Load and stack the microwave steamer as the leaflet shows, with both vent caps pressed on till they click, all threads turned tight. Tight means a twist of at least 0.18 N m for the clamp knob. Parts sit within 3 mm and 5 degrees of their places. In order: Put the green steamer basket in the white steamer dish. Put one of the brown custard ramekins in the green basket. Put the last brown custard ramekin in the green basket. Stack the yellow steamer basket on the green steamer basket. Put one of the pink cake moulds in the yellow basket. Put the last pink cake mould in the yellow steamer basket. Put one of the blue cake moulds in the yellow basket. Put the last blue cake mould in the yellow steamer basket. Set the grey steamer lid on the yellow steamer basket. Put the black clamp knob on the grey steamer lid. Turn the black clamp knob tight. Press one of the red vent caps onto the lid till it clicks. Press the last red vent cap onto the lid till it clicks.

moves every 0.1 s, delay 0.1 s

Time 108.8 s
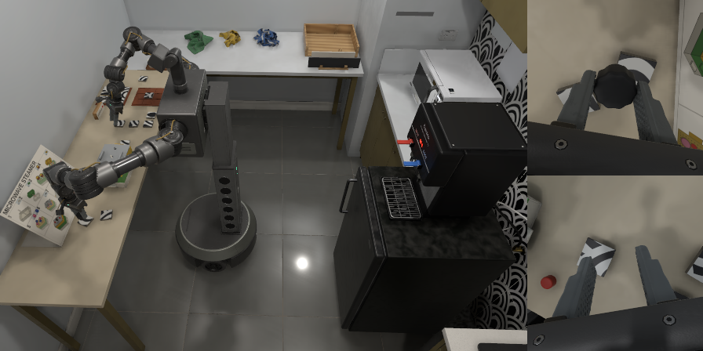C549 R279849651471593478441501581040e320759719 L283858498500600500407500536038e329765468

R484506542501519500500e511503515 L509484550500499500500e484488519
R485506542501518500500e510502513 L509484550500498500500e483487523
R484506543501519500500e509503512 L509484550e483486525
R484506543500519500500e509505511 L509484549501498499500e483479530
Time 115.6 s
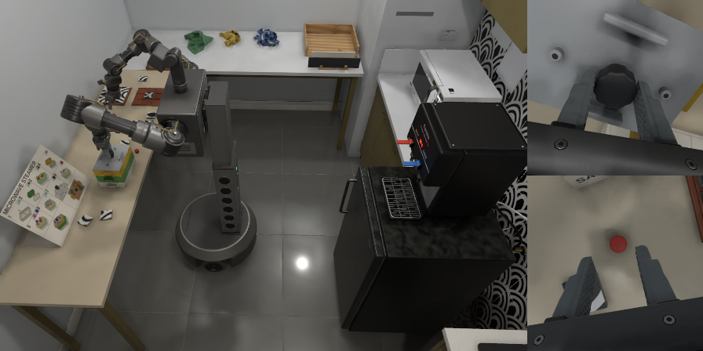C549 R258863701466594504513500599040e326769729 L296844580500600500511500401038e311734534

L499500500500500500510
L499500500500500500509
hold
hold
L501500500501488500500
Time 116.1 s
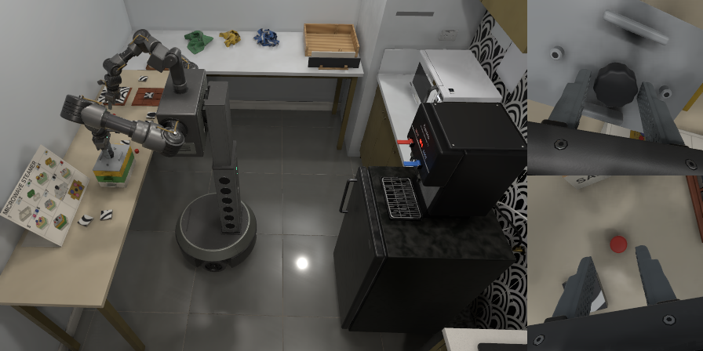C549 R258863701466594504513500599040e326769729 L295845580500600500511500401047e311734534

L501500500501466500500
L501500499500450500500e497506495
L500500499500446500500
L501500500500445500500
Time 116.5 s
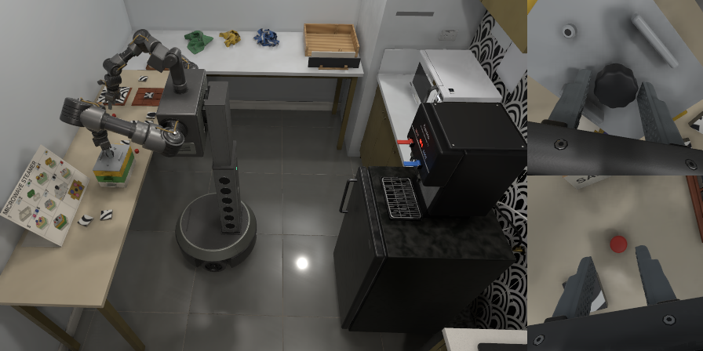C549 R258863701466594504513500599040e326769729 L295844580500600501567501426047e310736532

L501500500500445500500
L501500499500444500500e497507495
L500500499500444500500
L501500500500445500500
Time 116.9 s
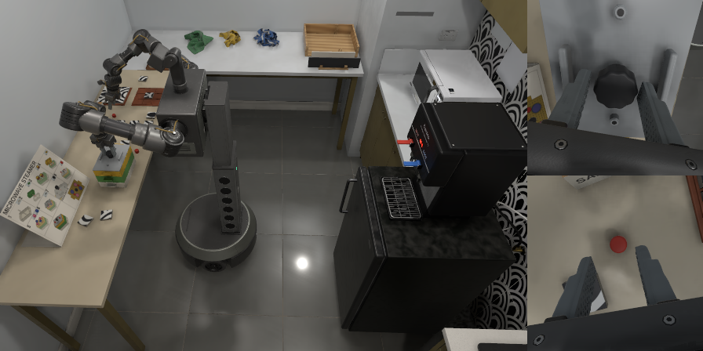C549 R258863701466594504513500599040e326769729 L296845579500600500600500498047e308740529

L500500501500445500500e497507496
L500500500500445500500
L501500500500445500500
L501500500501445500500e498507496
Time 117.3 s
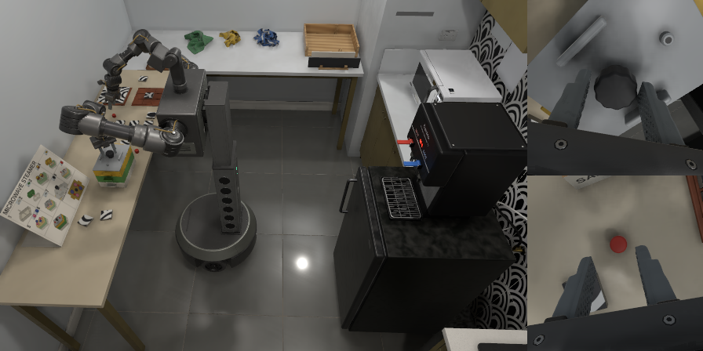C549 R258863701466594504513500599040e326769729 L296845580500600500570500571047e307744527

L500500500500445500500
L500500500500445500500
L500500500500445500500
L500500500500444500500e498506498
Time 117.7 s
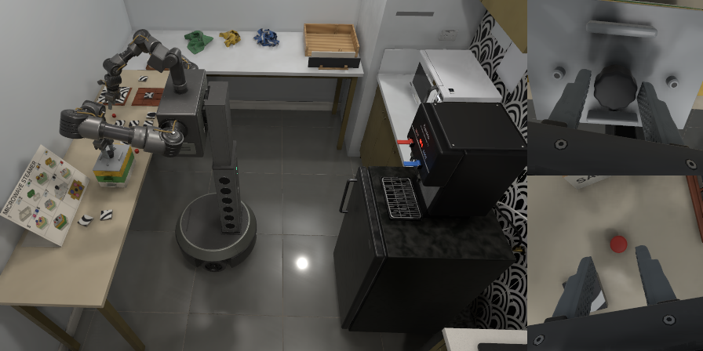C549 R258863701466594504513500599040e326769729 L296844580499600500497500600047e306747526

L500500500500444500500
L500500500500445500500
L500500500501445500500
L500500500501445500500
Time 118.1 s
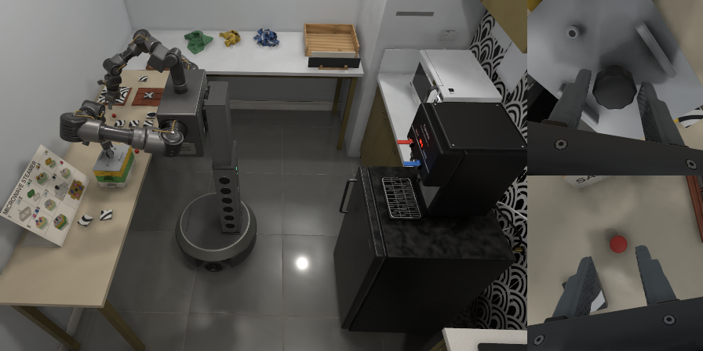C549 R258863701466594504513500599040e326769729 L296845580500600500425499566047e305750524

L500500500500445500500e498506499
L500500500500445499500
L501500500500444499500e500499501
L500500500500445500500e501496502
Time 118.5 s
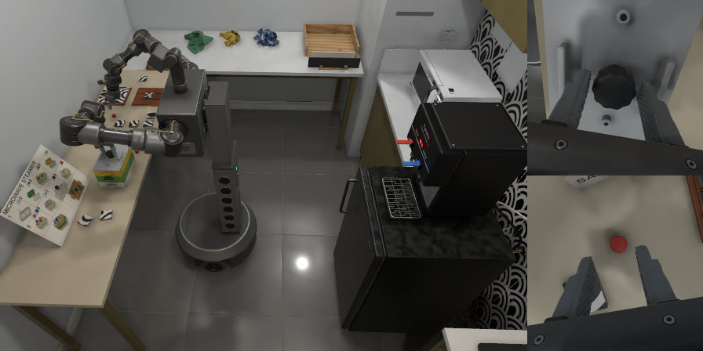C549 R258863701466594504513500599040e326769729 L296845580500600500400500491047e304752524

L500500500500446500500
L500500500500445500500e499505498
L500500499500445500500
L500500499500457500500
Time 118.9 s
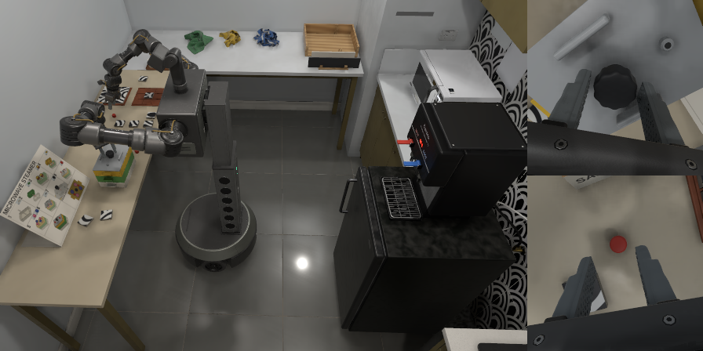C549 R258863701466594504513500599040e326769729 L296845580500600500438500422047e304754523

L500500500500478500500
hold
L501500500
L501500499500501500488
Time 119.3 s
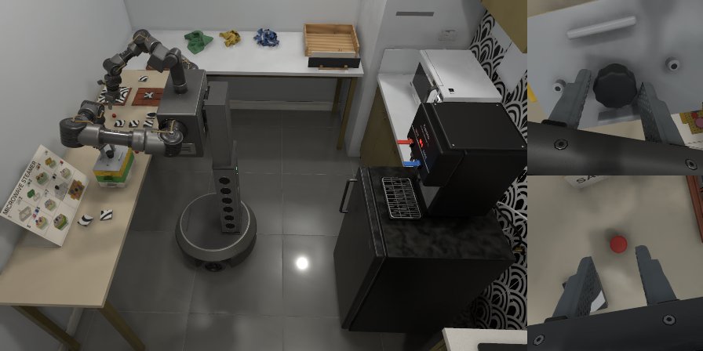C549 R258863701466594504513500599040e326769729 L296845580500600500454500411047e304755523

hold
hold
L500500500
hold
L500500500500500500495
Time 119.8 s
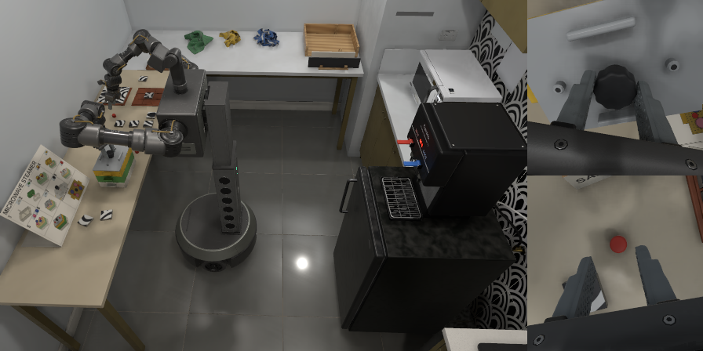C549 R258863701466594504513500599040e326769729 L296845580500600500454500411038e304755523

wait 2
L500500500500522500500e501494501
L500500500500545500500
L500500500500555500500
L500500500500554500500e502493502
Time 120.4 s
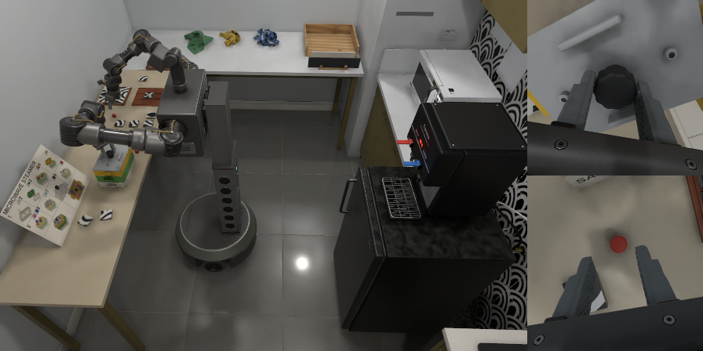C549 R258863701466594504513500599040e326769729 L296845580500600500421500438038e304753524

L500500500500555500500
L500500500500556500500e503490504
L500500500500555500500
L500500500500555500500
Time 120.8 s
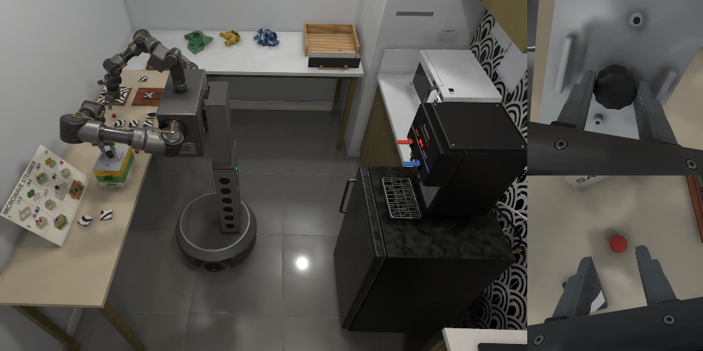C549 R258863701466594504513500599040e326769729 L296845580500600500401500513038e305749525

L500500500500555501500
L500500500500555501500e503490504
L500500500500555501500
L500500499500555501500
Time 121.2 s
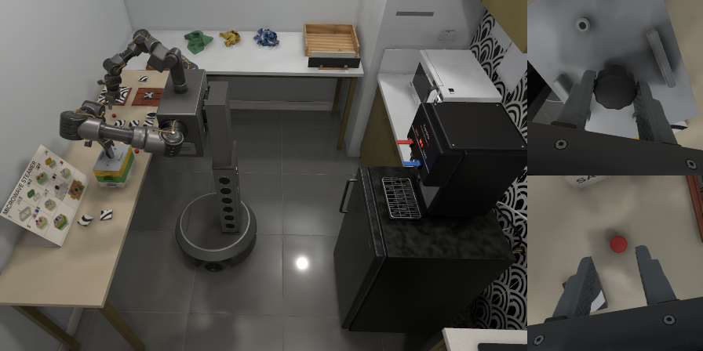C549 R258863701466594504513500599040e326769729 L296845580500600500442500581038e306745526

L500500499500554501500
L500500499500556500500e504490505
L500500500500555500500
L500500500500555501500
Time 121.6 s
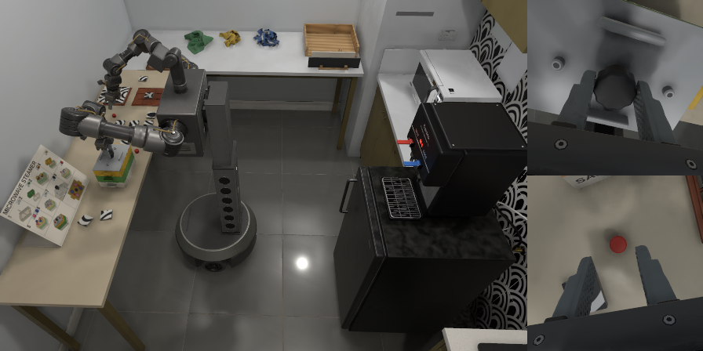C549 R258863701466594504513500599040e326769729 L296845580500600500518500598038e307742528

L500500500500555501500
L500500500500555500500e504491506
L500500500499555500500
L500500500499555501500
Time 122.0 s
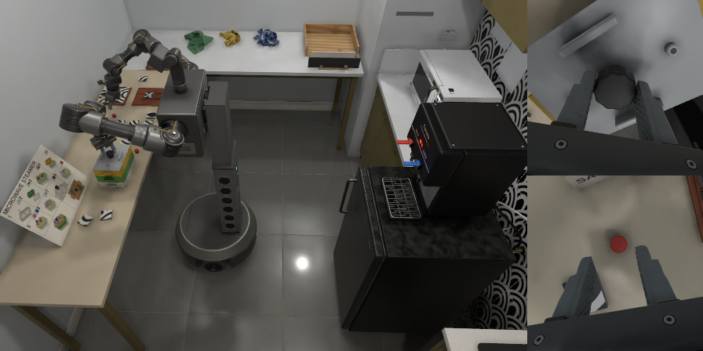C549 R258863701466594504513500599040e326769729 L296845580500600501584500555038e309739530

L500500500500555500500
L500500500500555501500
L500500500500555501500e500499501
L500500500500555500500
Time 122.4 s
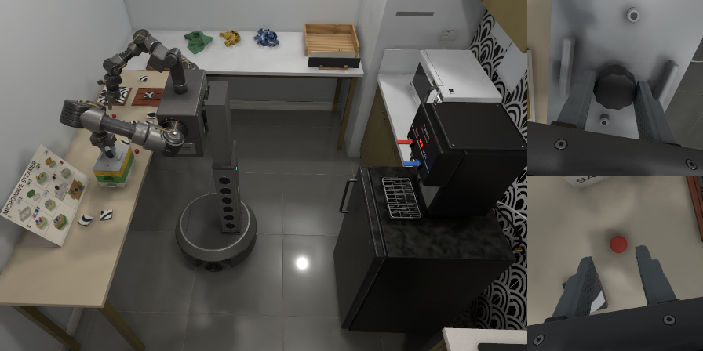C549 R258863701466594504513500599040e326769729 L296845580500600501597500477038e309737532

L500500500500555500500
L500500500500555501500e500501500
L500500500500554501500
L500500500500551500500
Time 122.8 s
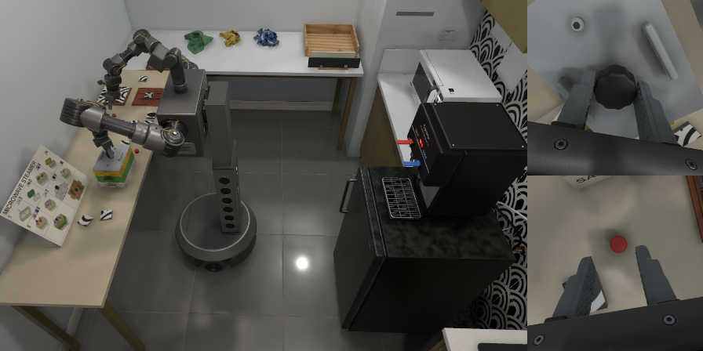C549 R258863701466594504513500599040e326769729 L296845580500600500551500414038e310737532

L500500500500533500500
L500500500500512500500
L500500500500502500500
hold
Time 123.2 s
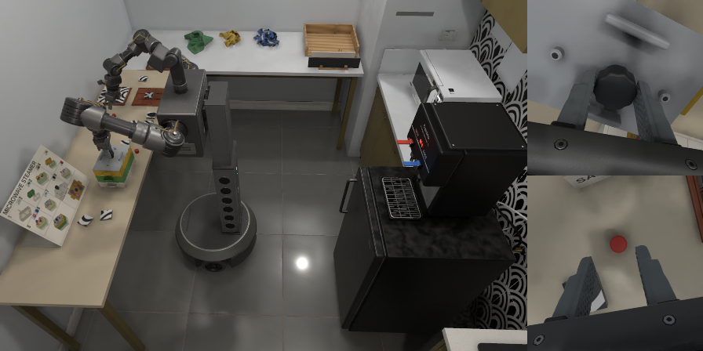C549 R258863701466594504513500599040e326769729 L296845580500600500514500401038e310736533

L500500500500500500510
L500500500500500500509
hold
hold
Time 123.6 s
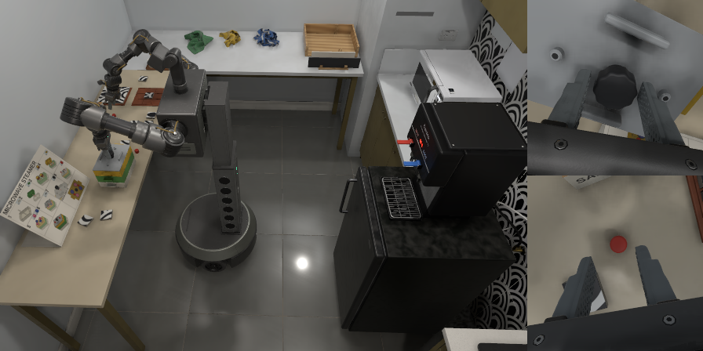C549 R258863701466594504513500599040e326769729 L296845580500600500514500401047e310736533

L500500500500496500500
L500500500500478500500
L500500499500457500500
L500500499500446500500
